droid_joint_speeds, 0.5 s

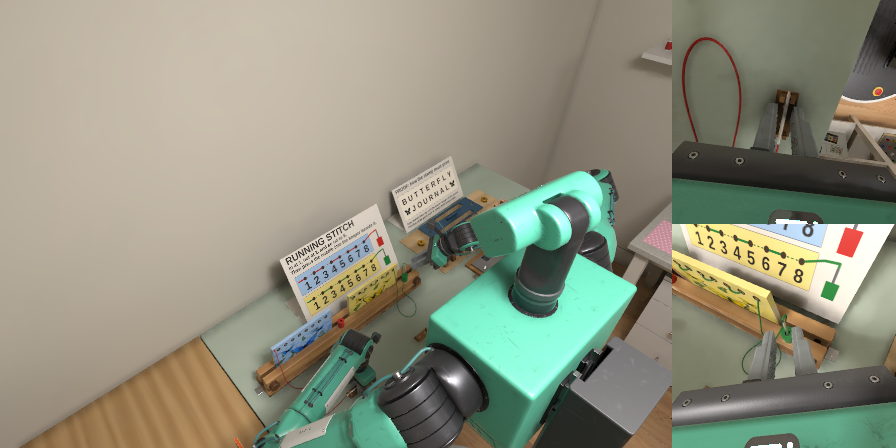R joints 62 69 -98 116 -145 24 -141, 546 -278 155, 57 42 -71, 59 -81 -1, 18. L joints 35 34 -77 110 41 -86 -17, 397 112 19, 0 0 -100, -100 -1 0, 16. Torso joints 787. Base. Camera -138 554 1279, 60 -45 -66, -63 -77 -5

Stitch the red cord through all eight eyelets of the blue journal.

[0.00, 0.00, 0.00, 0.00, 0.00, 0.00, 0.00, 0.83, 0.00, 0.00, 0.00, 0.00, 0.00, 0.00, 0.00, 1.00, 0.000, 0.000, 0.000, 0.000]
